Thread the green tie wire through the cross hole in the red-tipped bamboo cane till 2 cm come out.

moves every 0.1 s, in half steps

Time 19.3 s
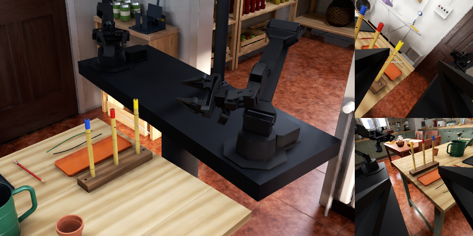C529 R441638640523509403403491476066 L506637535405508531526463589066

R500486497496500499500 L499492499499500501462
L492490500494504500500
L483488504486514495500
L467482510473526491500
L450476517458536486500
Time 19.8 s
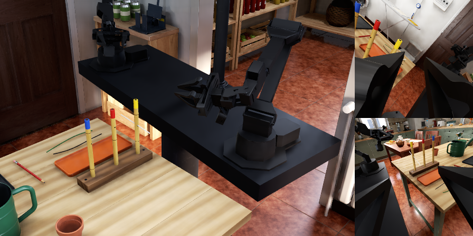C529 R441638640523509403403491476066 L503636536409515538532468589028

L437472521445542486500
L430470526437544489500
L428468523430544494500
L423466522428542499500
L419466521427540506500
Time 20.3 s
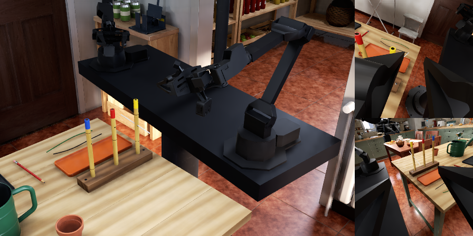C529 R441638640523509403403491476066 L490633541425542551557501582028

L416464521427536509500
L412464523426534514500
L409464523426534516500
L406470523427534518500
L403474523426536519500
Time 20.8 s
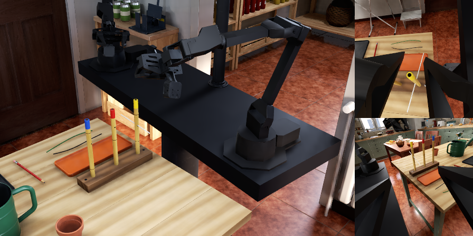C529 R441638640523509403403491476066 L474629546434562543573540556028

L399484525427536518500
L396496525427536518500
L392512527427536515500
L392526527427538512500
L391542528428538508500
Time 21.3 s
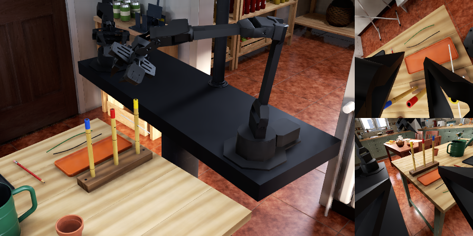C529 R441638640523509403403491476066 L454635550439575525579561510028

L390558529428538502500
L391572528429538498500
L394582528430538496500
L398590526432538495500
L399594525433536493500
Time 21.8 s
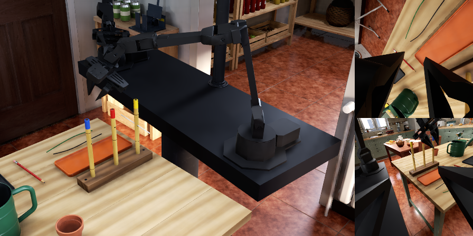C529 R441638640523509403403491476066 L434654555448585501579549463028

L401596526434534492500
L401596526436532493500
L401594526436532496500
L399594525436530499500
L405584524439526502500
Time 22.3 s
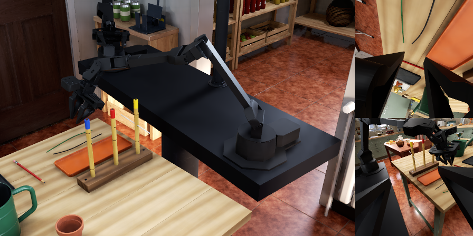C529 R441638640523509403403491476066 L416678559453584474570518431028

L413572524446522505500
L427552521455518508500
L441532517467512510500
L458510511478508510500
hold
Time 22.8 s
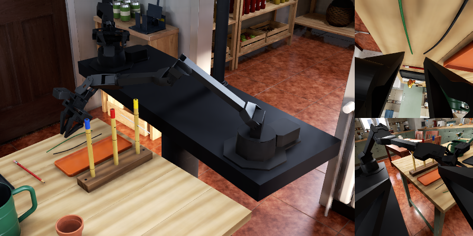C529 R441638640523509403403491476066 L405693562449575458563499423028

hold
hold
L486472504499502507491
L479480500500502508500
L469490496502502510500
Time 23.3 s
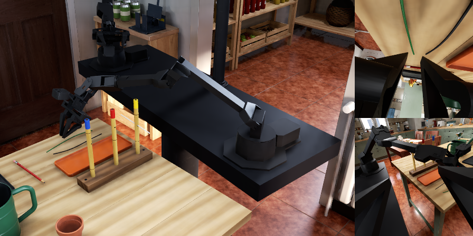C529 R441638640523509403403491476066 L404694562448574457563499422019

L462500498503502511500
L463504496506500511500
L473512494
L484514494502500507500
L488508495
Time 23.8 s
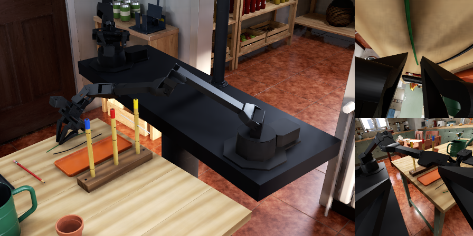C529 R441638640523509403403491476066 L400700562446574459562502422019

L490500496
hold
hold
L494488495500498503481
hold
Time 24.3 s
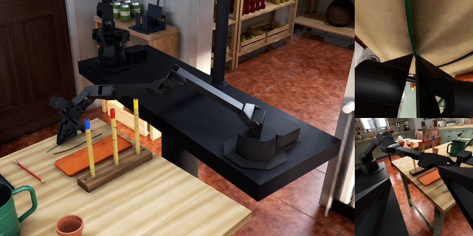C529 R441638640523509403403491476066 L400701562446573459562502422001

hold
L494482495
L494460495
L495436493
L494424495502500504500
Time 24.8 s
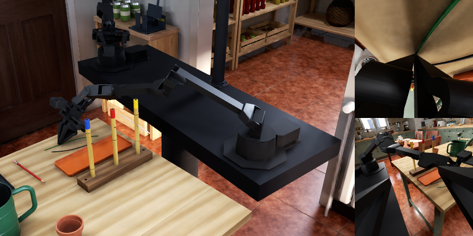C529 R441638640523509403403491476066 L401701561448574458562500422001

L490416496
L486406498
L484404497
L486398495
L486390495
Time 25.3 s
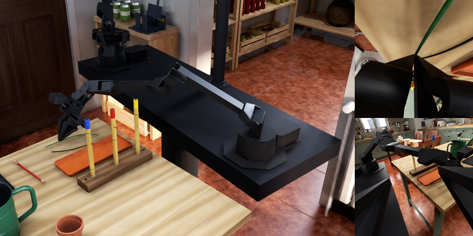C529 R441638640523509403403491476066 L401696561449575458562499422001

L491380492
L495372490
L502372486
L506378484
L505398486
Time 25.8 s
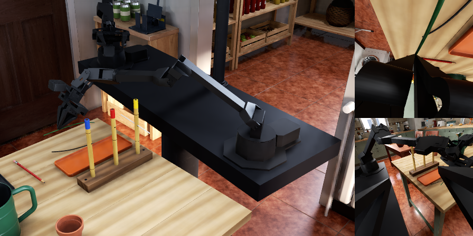C529 R441638640523509403403491476066 L403683560448574458562500422001

L499418489
hold
hold
hold
hold
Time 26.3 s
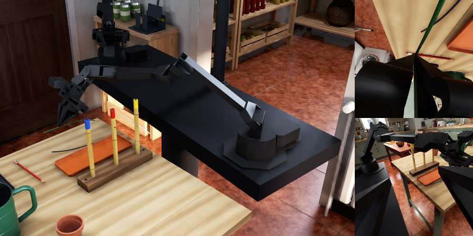C529 R441638640523509403403491476066 L403681559448574458562500422001

hold
hold
hold
hold
hold
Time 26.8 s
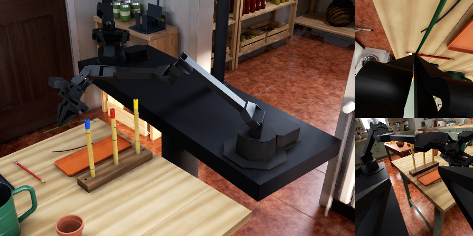C529 R441638640523509403403491476066 L403681559448574458562500422001

hold
hold
hold
hold
hold
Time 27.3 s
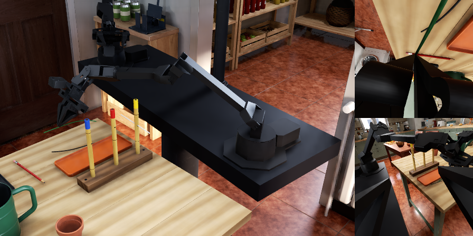C529 R441638640523509403403491476066 L403681559448574458562500422001

hold
hold
hold
hold
hold
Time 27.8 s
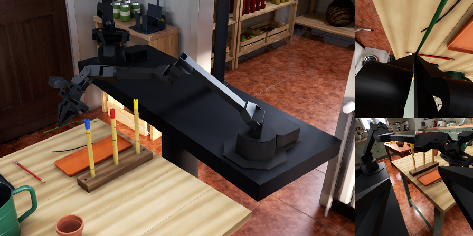C529 R441638640523509403403491476066 L403681559448574458562500422001

hold
hold
hold
hold
hold
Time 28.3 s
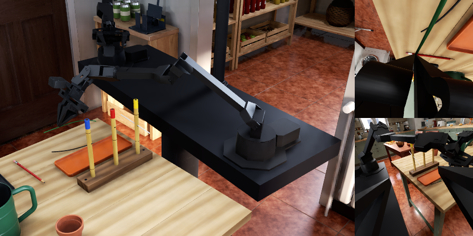C529 R441638640523509403403491476066 L403681559448574458562500422001

hold
hold
hold
hold
L501422490502504510500
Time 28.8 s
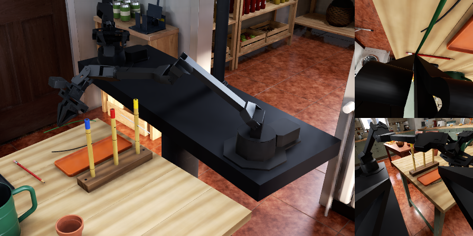C529 R441638640523509403403491476066 L403681559448575458562500422001

L513400482502512510500
L527362470502520510500
L538334459502528510500
L546320452502532510500
L551318449503532511500
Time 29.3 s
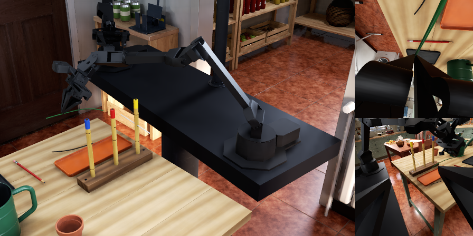C529 R441638640523509403403491476066 L410663554442575467548499412001

L555320448503532511500
L560324449503534511500
L564330447505536510500
L572336444505536510500
L583350435505538510500
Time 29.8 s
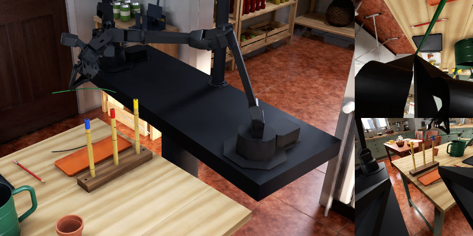C529 R441638640523509403403491476066 L422637544436575484524499403001

L594366429503540508500
L605392420503544508500
L613416414503544508500
L619438411505544510500
L622454411505544510500
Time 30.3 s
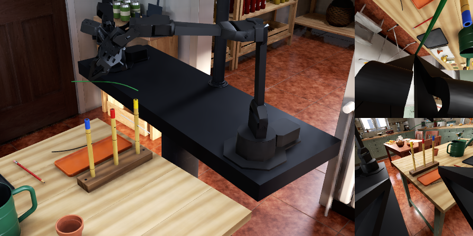C529 R441638640523509403403491476066 L442624528434575505491499400001

L622468413505544507500
L620480415505546507500
L614498422505546507500
L603518431505548507500
L583552451505548507500
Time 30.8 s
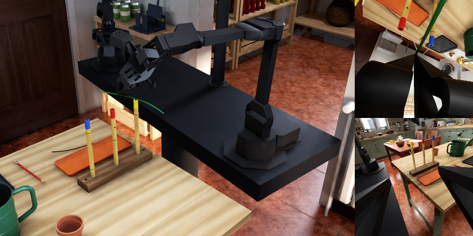C529 R441638640523509403403491476066 L465627511439574528458499409001

L561582469505546507500
L535604488503540506500
L515610498503534503500
L504598504503526503500
L499582504503520503500
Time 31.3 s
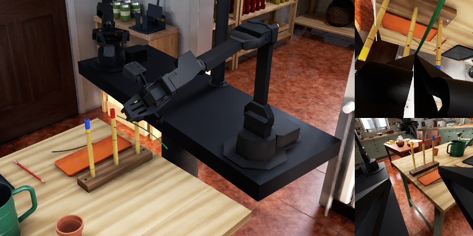C529 R441638640523509403403491476066 L471648509447573544435499424001

L499560501503514503500
L499540499500510503500
L497520497
hold
L497496497
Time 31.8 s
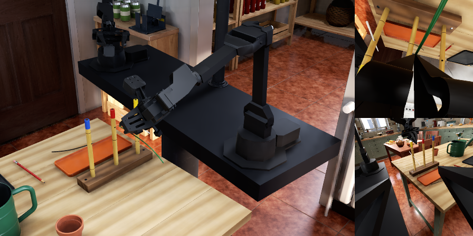C529 R441638640523509403403491476066 L471656509450572548430500428001

hold
hold
hold
L494494503500500503500
L492498512
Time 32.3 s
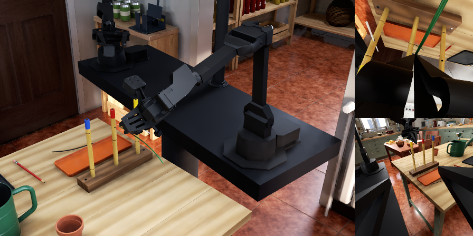C529 R441638640523509403403491476066 L471656509450572548431500428001

L488504516
L486508522
L484510523
L484510521
L487506518
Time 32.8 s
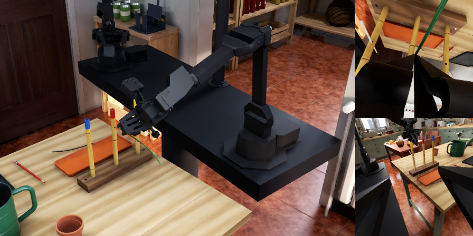C529 R441638640523509403403491476066 L469659512450572548431500428001

L488504513
hold
L493496507
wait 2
L495490506
L490490508
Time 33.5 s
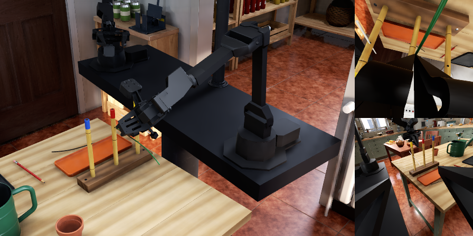C529 R441638640523509403403491476066 L468660514450572548431500428001

L489490509500500506500
L488490511
L488490511
L488490511
L486490512
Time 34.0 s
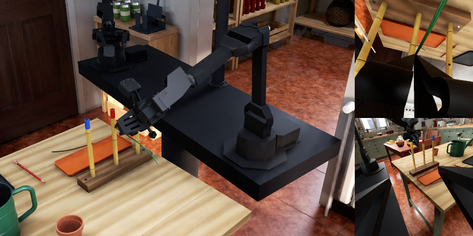C529 R441638640523509403403491476066 L467660515449572548431499428001

L486490512
hold
L489488506
hold
hold
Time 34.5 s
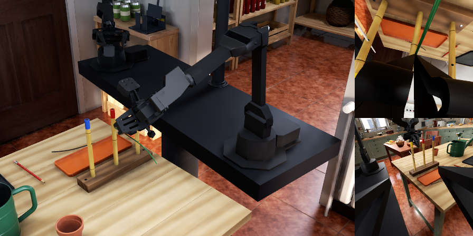C529 R441638640523509403403491476066 L466661516450572548430499428001

hold
L486480501
L479476502499498507500
L476474505497498506500
L475478510496500504500
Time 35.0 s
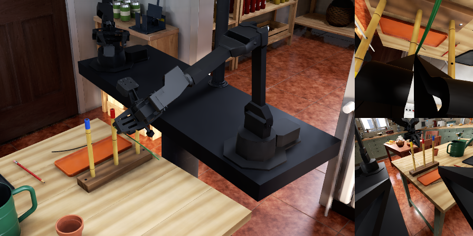C529 R441638640523509403403491476066 L465660516449572548431499428001

L474480514
L471482517494500503500
L471482517
L471482517494500503500
L475482515
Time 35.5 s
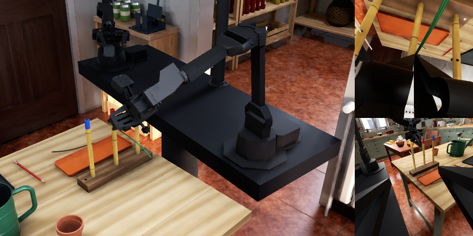C529 R441638640523509403403491476066 L461660520450573546431499428001

L478482512497500503500
hold
hold
hold
hold
L489482498497498506539
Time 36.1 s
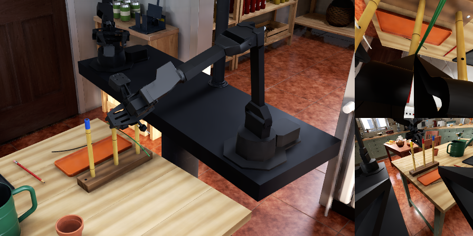C529 R441638640523509403403491476066 L460660521451574546431499428001

hold
hold
L492482500499500504500
hold
hold
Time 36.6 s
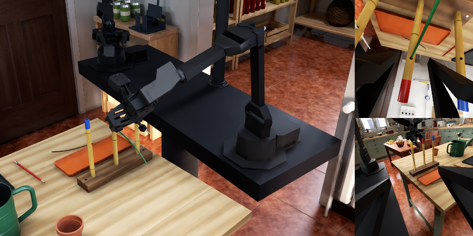C529 R441638640523509403403491476066 L460660521451574546431499428039

hold
hold
L493478499
L502462489
L516440474
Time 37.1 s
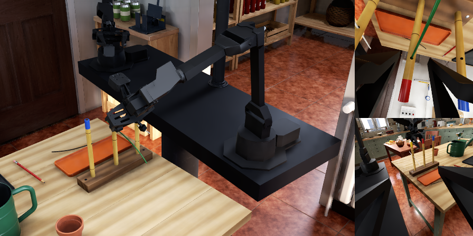C529 R441638640523509403403491476066 L460660521451574546431499428039

L535410453
L549382434
L553374432
L551382441
L536412460
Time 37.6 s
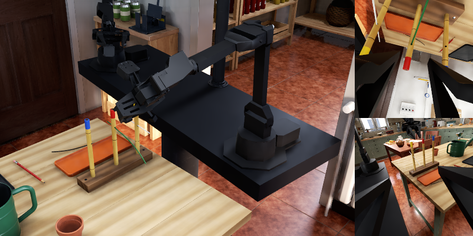C529 R441638640523509403403491476066 L469645511451574547431500428039

L519438479
hold
hold
hold
hold
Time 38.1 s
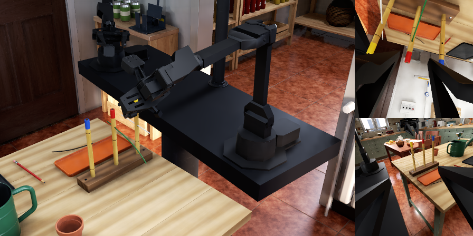C529 R441638640523509403403491476066 L471641509452574547431500428039

hold
hold
hold
hold
hold
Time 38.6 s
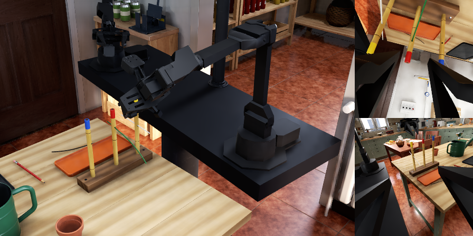C529 R441638640523509403403491476066 L471641509452574547431500428039

done
